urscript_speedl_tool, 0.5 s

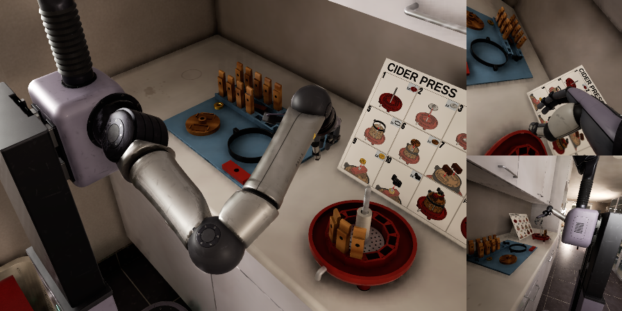R 140 669 835, 0 100 1, 48 -1 88, 26, tips 12 20 105, 20 58 105, 5 59 106, -8 34 55. Base. Camera 868, -4 63 78, 100 7 0

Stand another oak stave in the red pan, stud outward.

speedl(in_tool([0.183, 0.159, 0.028, 0.01, 0.00, 0.22]), a=5)
rq_move(174)
set_thumb([0.000, 0.000, 0.000])
set_index([0.000, 0.000, 0.000])
set_middle([0.000, 0.000, 0.000])
set_ring([0.000, 0.000, 0.000])
set_base([0.000, 0.000, 0.000])
